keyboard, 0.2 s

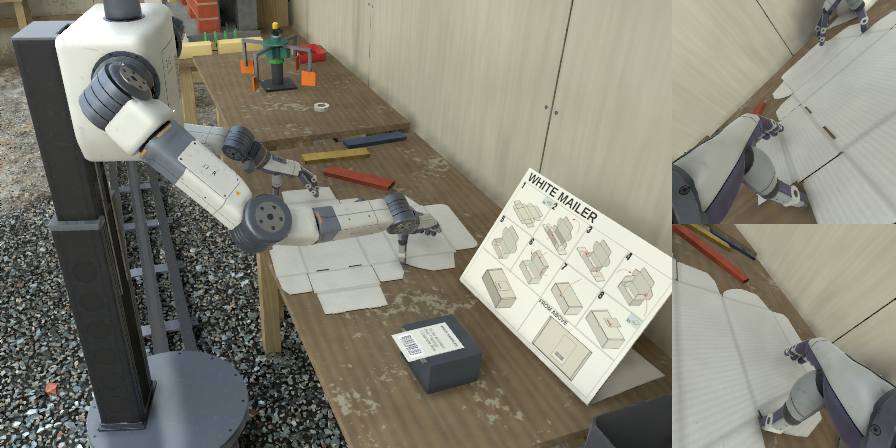R 197 858 1320, 12 97 19, 51 -23 83, 96, tips 15 -9 123, 21 106 124, 4 106 125, -13 107 122, -28 104 102. L -107 859 1557, 22 97 3, -96 22 -14, 96, tips 15 10 123, 21 -106 124, 4 -106 125, -13 -107 122, -28 -104 102. Base. Camera 883, 0 52 86, 100 -1 0

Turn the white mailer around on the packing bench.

R> d2 r15 s3 thumb 1 0 0 L> a3 r15 w2 thumb 0 2 -1
